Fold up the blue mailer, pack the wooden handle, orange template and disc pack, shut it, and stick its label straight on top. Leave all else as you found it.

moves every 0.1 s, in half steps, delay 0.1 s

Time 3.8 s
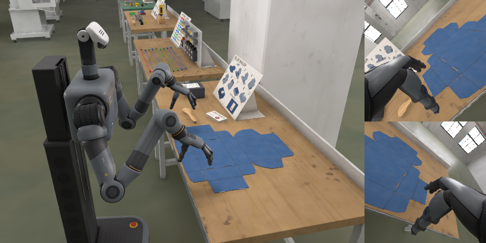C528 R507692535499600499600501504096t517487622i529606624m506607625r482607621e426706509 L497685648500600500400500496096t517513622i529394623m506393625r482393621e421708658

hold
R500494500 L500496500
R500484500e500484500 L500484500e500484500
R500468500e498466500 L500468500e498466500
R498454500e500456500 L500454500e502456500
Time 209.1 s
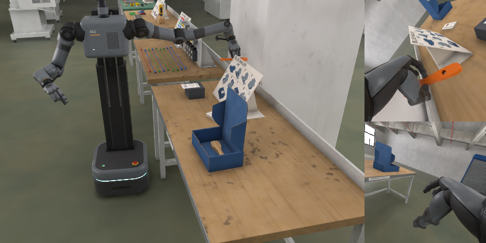C528 R332689676551583480533459415052t517499624i528593625m506544575r487540567e285679791 L589676818517598498475507597006t516471608i525441610m506455563r486457556e492636831

L451502477500492500500
L435504473500488500500
L425504466500486500500
L417506460500486500500
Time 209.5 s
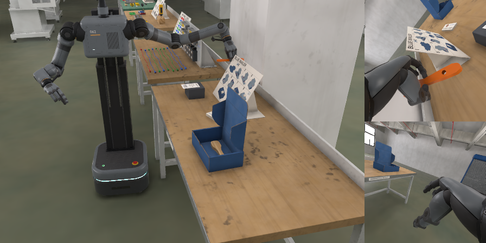C528 R332689676551583480533459415052t517499624i528593625m506544575r487540567e285679791 L581676814518598499470506595006t516471608i525441610m506455563r486457556e482648837

L417506458498484502500
L421508458498484502500
L427510456500482502500
L431510452500480502500
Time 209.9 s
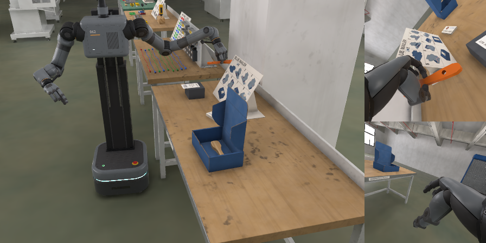C528 R332689676551583480533459415052t517499624i528593625m506544575r487540567e285679791 L564677806518598501459506591006t516471608i525441610m506455563r486457556e466661842

L439510451500474502500
L443510449498468500500
L449512445498468500500
L453512443500468500500
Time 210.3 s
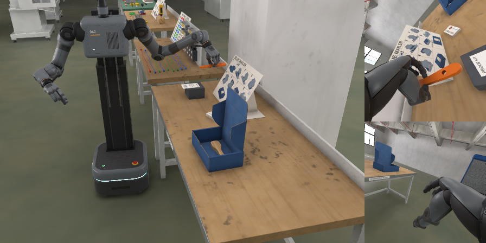C528 R332689676551583480533459415052t517499624i528593625m506544575r487540567e285679791 L550680795517598505442506581006t516471608i525441610m506455563r486457556e454669841

L457512445500468502500t504491496
L457514445500466502500e471534457
L457514445500466500500
L457512445500468500500
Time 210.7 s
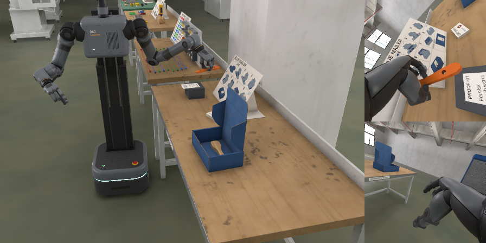C528 R332689676551583480533459415052t517499624i528593625m506544575r487540567e285679791 L540683783515599509423506564007t516471608i525441610m506455563r486457556e446677834

L457512445500468500500e483520466
L459512447500466500500e496508486
L459512447500466500500e512498500
L461512447500466502500e524494503
